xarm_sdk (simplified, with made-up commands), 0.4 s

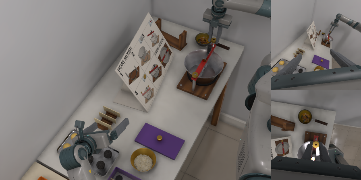R 283 -697 180, 0 0 -100, -96 27 0, 27. L 610 -14 334, -14 -84 -52, -92 -9 39, 128. Base. Camera 287 627 1448, 19 -58 -79, -97 -24 -5
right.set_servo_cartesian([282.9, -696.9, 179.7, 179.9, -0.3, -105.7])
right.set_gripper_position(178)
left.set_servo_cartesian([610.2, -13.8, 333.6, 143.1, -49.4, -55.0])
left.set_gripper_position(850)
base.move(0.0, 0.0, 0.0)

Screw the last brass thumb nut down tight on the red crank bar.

right.set_servo_cartesian([281.5, -705.8, 164.3, 180.0, -0.3, -105.7])
right.set_gripper_position(113)
left.set_servo_cartesian([610.2, -13.6, 333.6, 143.0, -49.3, -54.9])
base.move(0.2, 0.1, 0.0)
